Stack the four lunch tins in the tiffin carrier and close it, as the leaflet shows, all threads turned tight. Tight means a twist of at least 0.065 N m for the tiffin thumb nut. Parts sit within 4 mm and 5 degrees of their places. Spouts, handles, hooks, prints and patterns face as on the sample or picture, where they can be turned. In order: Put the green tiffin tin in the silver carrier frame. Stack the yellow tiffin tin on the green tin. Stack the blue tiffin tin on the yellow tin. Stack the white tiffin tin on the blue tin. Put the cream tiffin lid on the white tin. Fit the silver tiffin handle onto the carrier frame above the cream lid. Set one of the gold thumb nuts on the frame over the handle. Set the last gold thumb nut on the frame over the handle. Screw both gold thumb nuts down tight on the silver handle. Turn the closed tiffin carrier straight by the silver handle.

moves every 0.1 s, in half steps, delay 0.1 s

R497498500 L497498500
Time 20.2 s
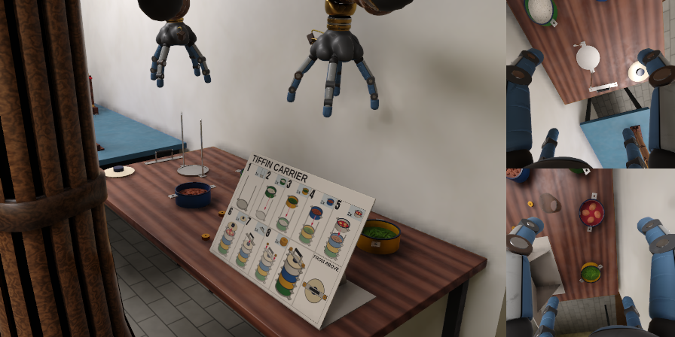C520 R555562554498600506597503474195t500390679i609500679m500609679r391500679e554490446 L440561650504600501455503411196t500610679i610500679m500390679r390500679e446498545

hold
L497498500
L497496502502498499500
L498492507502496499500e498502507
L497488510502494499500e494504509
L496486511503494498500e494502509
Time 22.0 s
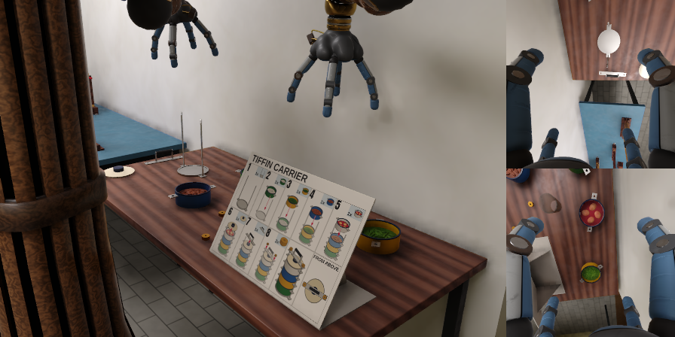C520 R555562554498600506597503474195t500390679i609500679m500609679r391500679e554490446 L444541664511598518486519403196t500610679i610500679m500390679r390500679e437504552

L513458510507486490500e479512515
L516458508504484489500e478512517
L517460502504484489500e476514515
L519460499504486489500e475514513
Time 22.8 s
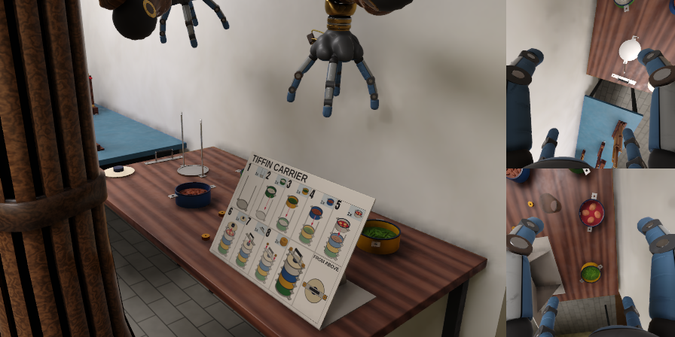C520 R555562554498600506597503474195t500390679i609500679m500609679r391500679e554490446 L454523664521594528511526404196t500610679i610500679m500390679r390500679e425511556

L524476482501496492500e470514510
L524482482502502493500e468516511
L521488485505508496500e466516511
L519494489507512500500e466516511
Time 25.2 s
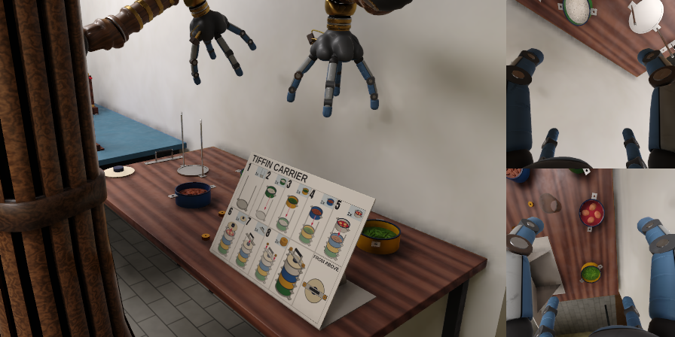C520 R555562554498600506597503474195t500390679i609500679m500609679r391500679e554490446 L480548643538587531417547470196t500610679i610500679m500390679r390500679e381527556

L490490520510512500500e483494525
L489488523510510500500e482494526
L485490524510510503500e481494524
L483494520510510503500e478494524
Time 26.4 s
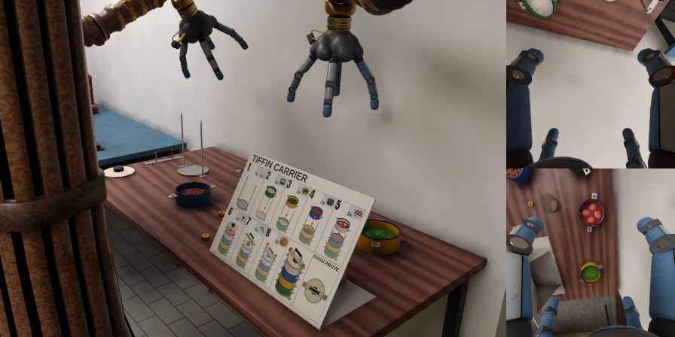C520 R555562554498600506597503474195t500390679i609500679m500609679r391500679e554490446 L469548655540583539410543501196t500610679i610500679m500390679r390500679e364524565

L470514507505508506500e470494513
L471516504505508506500e470492513
L471516504505508506500e470492510
L470518503505508506500e470494510
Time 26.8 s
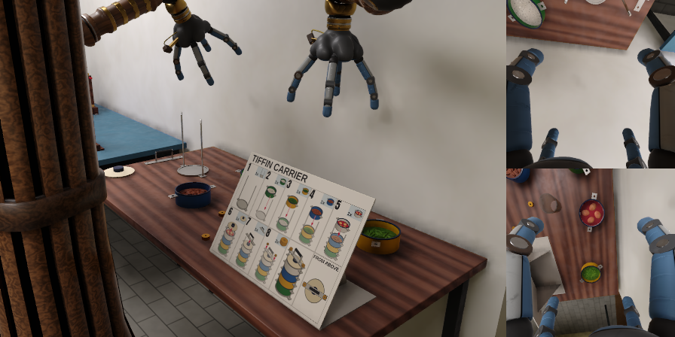C520 R555562554498600506597503474195t500390679i609500679m500609679r391500679e554490446 L463552657538583540408538509196t500610679i610500679m500390679r390500679e358524566

L468518501504508505500e469494508
L466516501502508506500e470494507
L467516499502506506500e470492507
L469514498504506505500e470492507
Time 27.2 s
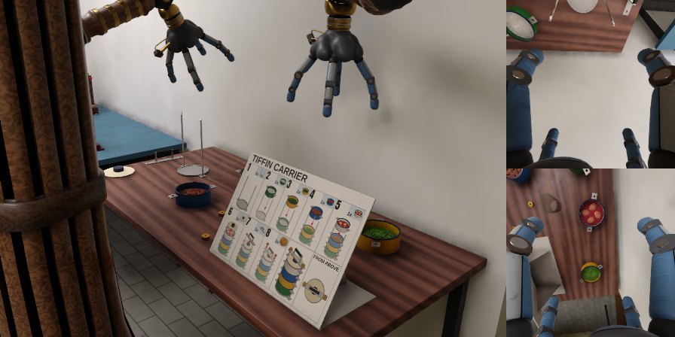C520 R554562554498600506597503474195t500390679i609500679m500609679r391500679e554490446 L457556657537584540407534515196t500610679i610500679m500390679r390500679e351523566

L467512499504504505500e472492506
L466508501504502505500e472492506
L467506502505502506500e472492506
L468504501506502505500e472492506
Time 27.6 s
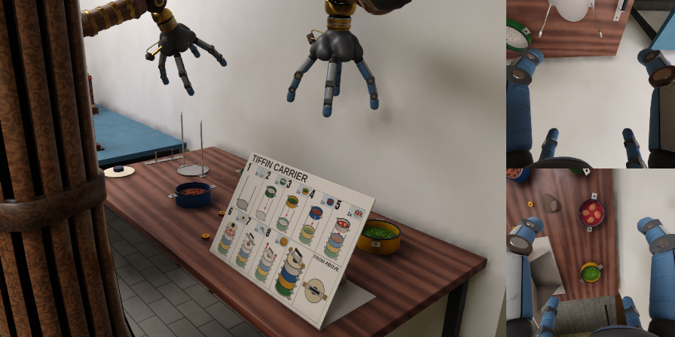C520 R554562554498600506597503474195t500390679i609500679m500609679r391500679e554490446 L451558657535583542406531518196t500610679i610500679m500390679r390500679e346522565

L468500501505500504500e472492503
L466496501505498504500e472492503
L467496499505498504500e474490502
L468494501505498504500e475490503
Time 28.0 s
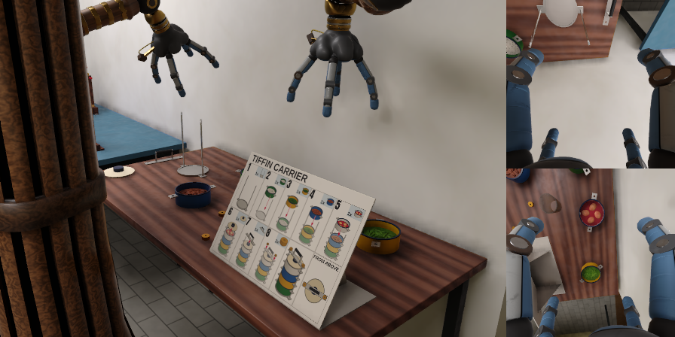C520 R554562554498600506597503474195t500390679i609500679m500609679r391500679e554490446 L443558658532582547405526519196t500610679i610500679m500390679r390500679e337521565

L471492501507498502500e477492502
L473490500507498502500e477494499
L473490500507498502500e478492501
L474490499506496501500e480492500
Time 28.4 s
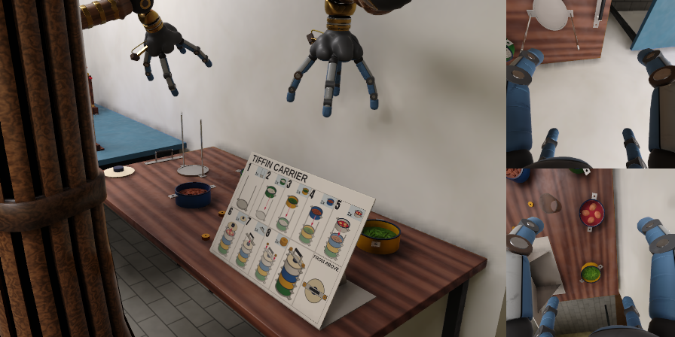C520 R554562554498600506597503474195t500390679i609500679m500609679r391500679e554490446 L437556659530580552405523519196t500610679i610500679m500390679r390500679e332519564

L476490498506496501500e482494499
L476490498504498502500e484494499
L480492497504498502500e486494501
L483492498504498502500e487494500
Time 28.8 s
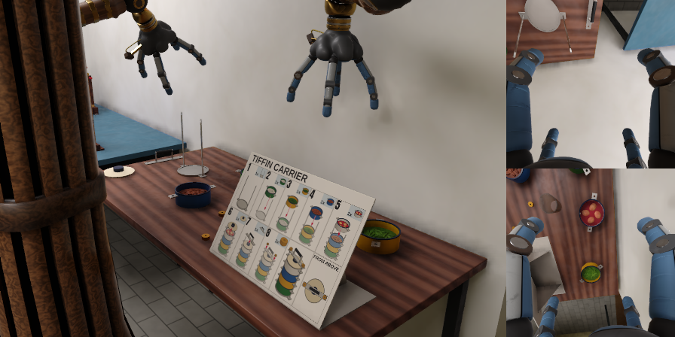C520 R554562554498600506597503474195t500390679i609500679m500609679r391500679e554490446 L432554659528579555404522517196t500610679i610500679m500390679r390500679e327517563

L483494498503498500500e489496498
L485492496503498500500e489496498
L488494497503498500500e493498500
L489494496503498500500e494498499
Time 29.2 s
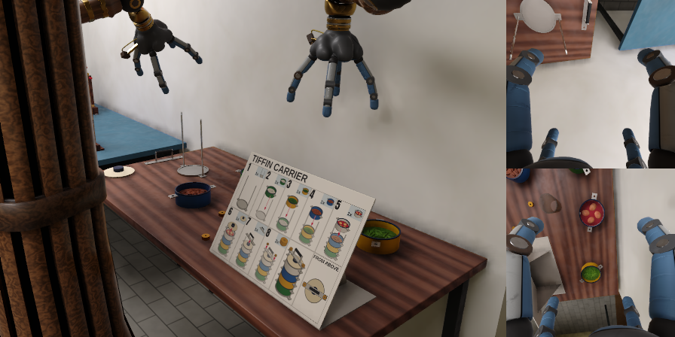C520 R554562554498600506597503474195t500390679i609500679m500609679r391500679e554490446 L430553659527577558404521517196t500610679i610500679m500390679r390500679e324517562

L490496497e496498501
hold
L496498498
hold
hold
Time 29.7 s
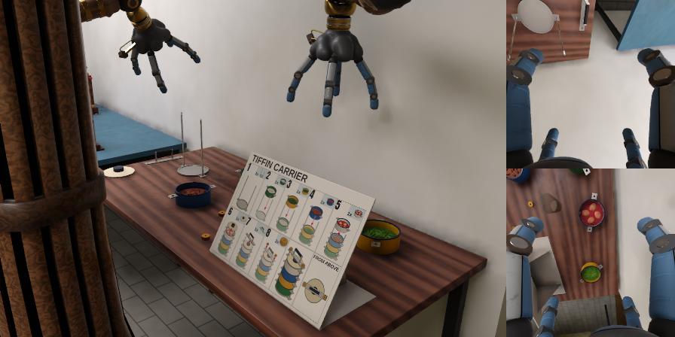C520 R554562554498600506597503474195t500390679i609500679m500609679r391500679e554490446 L428552658526577558404521516196t500610679i610500679m500390679r390500679e323516562

hold
hold
hold
L498498497
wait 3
R499502498 L499502498
R499512498e501512504 L499512498e504514502
R498522497e501526504 L498522497e504528502
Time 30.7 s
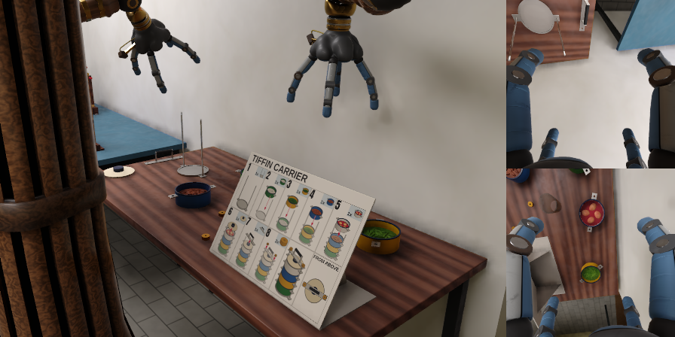C520 R554563554498600506597503474195t500390679i609500679m500609679r391500679e554491446 L428553658526577558404521516196t500610679i610500679m500390679r390500679e323517561

R499532498e501536504 L498532497e502538503
R499538498e501540504 L499540498e502540503
R497548500e498544504 L499548498e503542500
R497550500e496544505 L497550500e502542499
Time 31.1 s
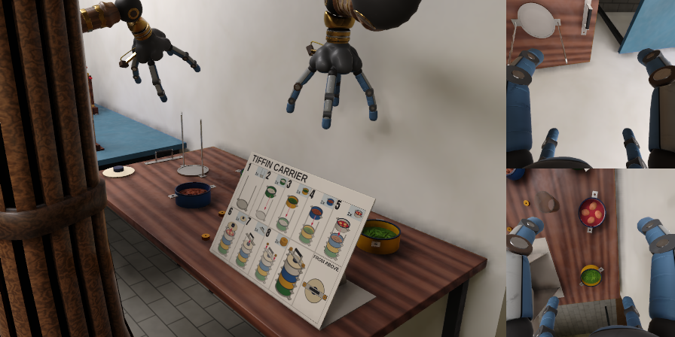C520 R554572554498600506597503474195t500390679i609500679m500609679r391500679e554500446 L428563658526577558404521516196t500610679i610500679m500390679r390500679e323526561

R499544498e498542504 L497544500e503540500
R499534498e502538503 L499536498e502540503
R499534498e502538503 L499534498e502542503
R499538498e501540504 L497538500e502542503
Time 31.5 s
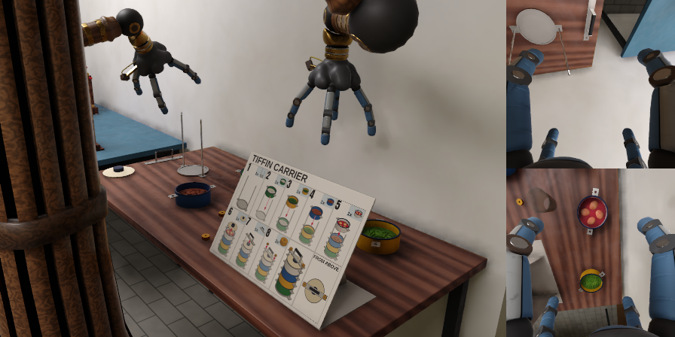C520 R554580554498600506597503474195t500390679i609500679m500609679r391500679e553507446 L428571658526577558404521516196t500610679i610500679m500390679r390500679e323532561

R499542498e501542504 L499542498e503542500
R499538498e501540504 L499538498e504542502
R499538498e501540504 L499538498e502540503
R499536498e501540504 L499536498e502540503
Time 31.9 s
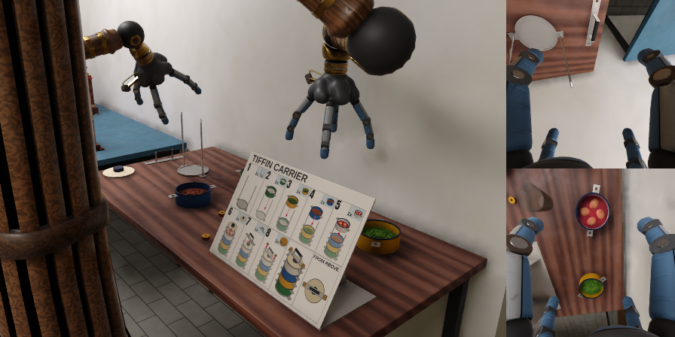C520 R554589554498600506597503474195t500390679i609500679m500609679r391500679e553516446 L428580658526577558404521516196t500610679i610500679m500390679r390500679e323541561

R499538498e501540504 L499538498e503542500
R499538498e501540504 L499540498e503542500
R499540498e501540504 L499540498e501540502
R499538498e501540504 L497538500e502540503
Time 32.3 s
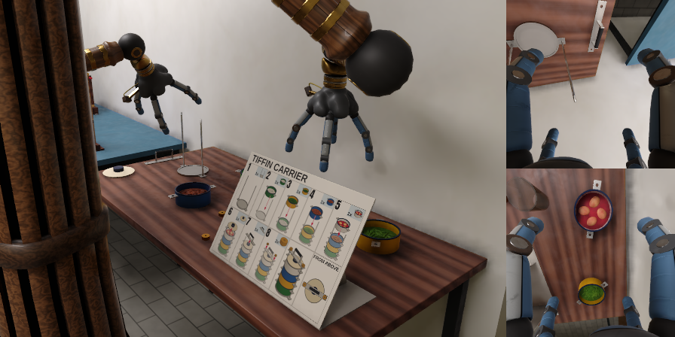C520 R554598554498600506597503474195t500390679i609500679m500609679r391500679e553525446 L428589658526577558404521516196t500610679i610500679m500390679r390500679e323550561

R499538498e501540504 L497538500e501540502
R499538498e501540504 L499538498e501540502
R499538498e501540504 L499538498e502540503
R497536500e502540503 L499536498e502542503
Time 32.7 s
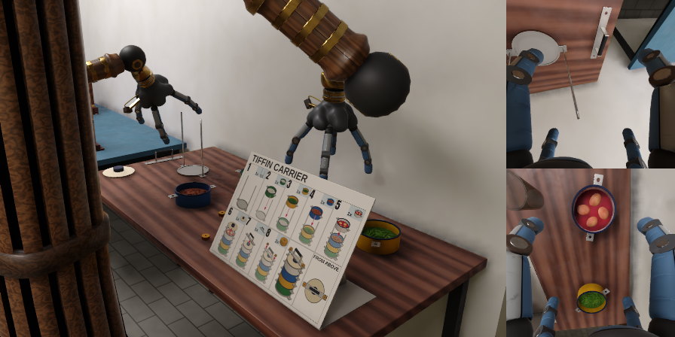C520 R554608554498600506597503474195t500390679i609500679m500609679r391500679e553536446 L428599658526577558404521516196t500610679i610500679m500390679r390500679e323561561

R497534500e502538503 L499534498e502542503
R499526498e505536504 L499528498e502540503
R499516498e505524504 L499518498e502528503
R499506498 Le502512503
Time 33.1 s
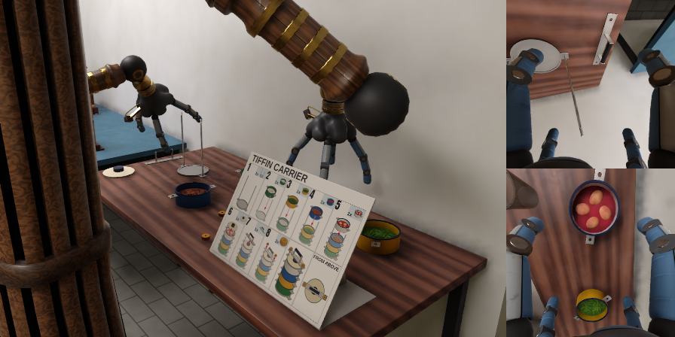C520 R554614554498600506597503474195t500390679i609500679m500609679r391500679e554543446 L428605658526577558404521516196t500610679i610500679m500390679r390500679e323569562

hold
hold
hold
hold
R501500494502498496500t500505500i495500500m500495500r505500500 L500488497t500495500i495500500m500505500r505500500
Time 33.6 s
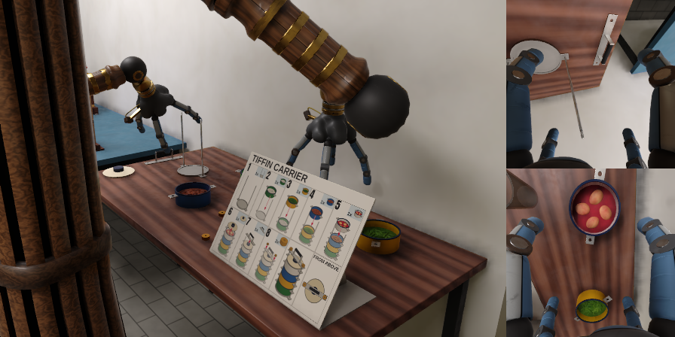C520 R554614554498600506597503474195t500390679i609500679m500609679r391500679e554543446 L428605658526577558404521516196t500610679i610500679m500390679r390500679e323569562

R503500488504494495500t500510500i490500500m500490500r510500500 L502474493t500489500i489500500m500511500r511500500
R511498477506490491500t500511500i489500500m500489500r511500500 L507458480498498497500t500489500i488500500m500512500r512500500
R515496469508488484500t500509500i489500500m500489500r511500500 L518450464494496495500t500491500i489500500m500511500r511500500
R520496460510484480500t500506500i489500500m500489500r511500500 L535460439490496493500t500494500i489500500m500511500r511500500
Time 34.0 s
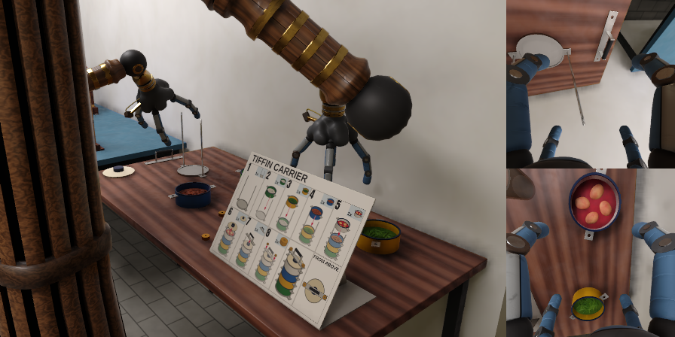C520 R556615551504600509598498479177t500401679i598500679m500598679r402500679e554543442 L430598655527577557404523515177t500598679i598500679m500402679r402500679e323569562

R524496452511480477500t500505500i489500500m500489500r511500500 L547474423486496491500t500495500i489500500m500511500r511500500
R526496448508478477500t500506500i489500500m500489500r511500500e500474430 L555484417484494489500t500494500i489500500m500511500r511500500e551528477
R527494445505476476500t500507500i489500500m500489500r511500500e503466433 L560490416483494488500t500493500i489500500m500511500r511500500e559530472
R533494441502474479500t500508500i490500500m500490500r510500500e504460435 L565494420483494488500t500492500i490500500m500510500r510500500e564530472
